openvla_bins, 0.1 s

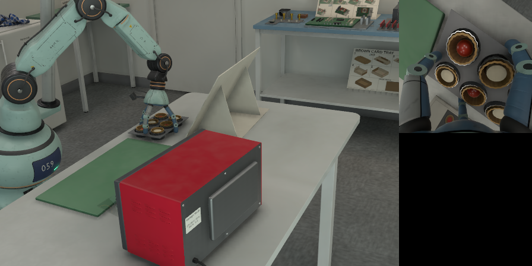R -175 -18 1956, -9 99 11, 43 -6 90, 136, tips 0 -58 151, 78 34 142, -78 33 143. Base. Camera 1520, -5 -92 -40

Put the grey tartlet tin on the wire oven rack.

127 124 127 128 128 128 217 128 128 128 128 128 128 128 128 128 128 128 128
